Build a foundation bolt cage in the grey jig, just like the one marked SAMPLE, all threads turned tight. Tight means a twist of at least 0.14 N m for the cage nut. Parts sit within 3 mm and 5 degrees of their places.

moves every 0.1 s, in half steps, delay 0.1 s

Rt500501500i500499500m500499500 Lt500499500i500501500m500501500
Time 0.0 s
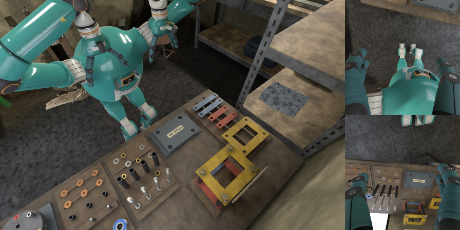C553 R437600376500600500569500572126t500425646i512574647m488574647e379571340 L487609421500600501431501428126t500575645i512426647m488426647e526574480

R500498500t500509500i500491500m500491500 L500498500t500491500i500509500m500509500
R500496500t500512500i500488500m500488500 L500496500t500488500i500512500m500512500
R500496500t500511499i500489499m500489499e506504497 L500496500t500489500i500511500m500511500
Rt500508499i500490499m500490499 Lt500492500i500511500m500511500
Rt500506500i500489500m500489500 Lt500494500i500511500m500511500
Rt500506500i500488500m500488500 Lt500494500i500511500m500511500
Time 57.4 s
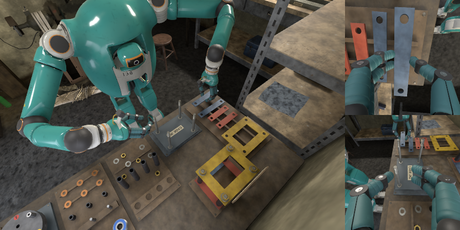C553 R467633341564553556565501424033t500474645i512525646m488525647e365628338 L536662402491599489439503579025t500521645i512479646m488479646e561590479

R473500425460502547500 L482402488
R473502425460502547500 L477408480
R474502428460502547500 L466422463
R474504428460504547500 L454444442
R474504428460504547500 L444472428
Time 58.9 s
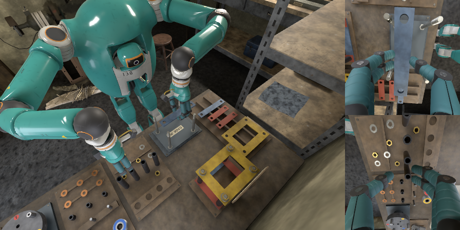C553 R453635304500600500562500421033t500474645i512525646m488525647e383593322 L500637356491599489439503579024t500521645i512479646m488479646e544582427

hold
hold
hold
L509504491
L520508481497500501500
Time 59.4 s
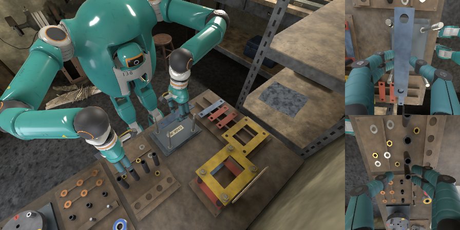C553 R453635304500600500562500421033t500474645i512525646m488525647e383593322 L500637354491599489439504579024t500521645i512479646m488479646e543582425

L523512476
L523514476498500499500
L514514483498502499500
L506512494
L503510499498500499500
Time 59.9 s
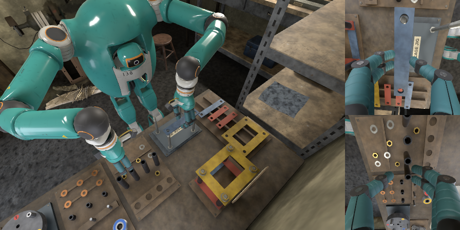C553 R453635304500600500562500421033t500474645i512525646m488525647e383593322 L505641349491599487439505579024t500521645i512479646m488479646e542584423

L500510500
L500512500
L500510500
L500506500
hold
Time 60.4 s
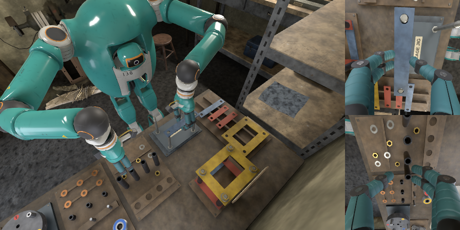C553 R453635304500600500562500421033t500474645i512525646m488525647e383593322 L505644349491599487439505579024t500521645i512479646m488479646e542586424

hold
hold
L500510500
L500526500
L500546500
L500562500
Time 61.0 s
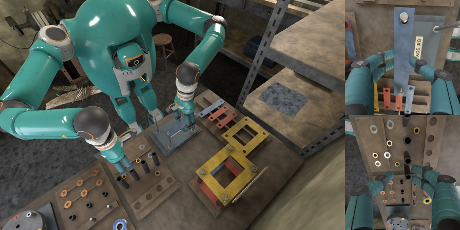C553 R453635304500600500562500421033t500474645i512525646m488525647e383593322 L505647349491599487439505579024t500521645i512479646m488479646e542588424

L500574500
L500576500
L502566501
L502554501
L500538500
